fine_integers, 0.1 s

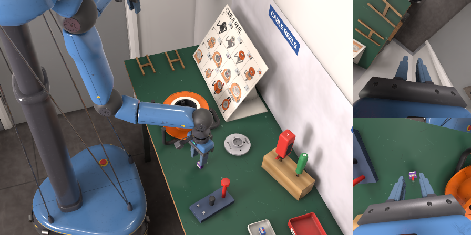R 409 -365 68, -1 0 -100, -34 94 0, 38. L 372 402 207, 13 8 -99, -53 85 0, 24. Base. Camera 20 -1293 1496, 20 61 -77, 95 -31 0
40871,-36533,6814,5489,-30845,-25,3782,37155,40178,20691,-8264,28767,659,2386,0,0,0

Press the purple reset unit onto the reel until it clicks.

40873,-36531,6411,5411,-30899,8,3782,37148,40176,20700,-8265,28767,659,2386,-2,2,1
